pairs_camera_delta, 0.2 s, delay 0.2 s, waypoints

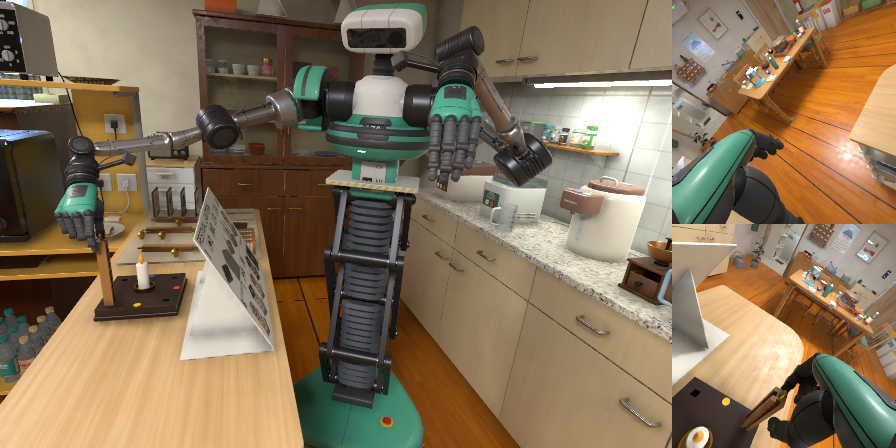R -539 43 852, 8 94 32, 25 29 -92, 18, tips 15 24 125, 15 70 125, 6 44 74, -10 40 66, -21 39 59. L 167 -94 627, -6 95 32, 23 -30 93, 96, tips 15 12 123, 21 -106 124, 4 -106 125, -13 -107 122, -28 -104 102. Base. Camera 1367, 6 -95 -32

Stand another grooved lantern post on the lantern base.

R: position x=-4 y=-41 z=-5 rotation rx=+0.0 ry=+0.3 rz=+0.1 grip=+3 thumb thumb_x=+0 thumb_y=-2 thumb_z=+0 index index_x=+0 index_y=+2 index_z=+0 middle middle_x=+0 middle_y=+0 middle_z=+0 ring ring_x=+0 ring_y=+0 ring_z=-1 little little_x=+0 little_y=+0 little_z=+0 | L: position x=+0 y=+0 z=+0 rotation rx=-0.1 ry=+0.0 rz=+0.0 | base forward=+0 left=+0 turn_left=+0.0
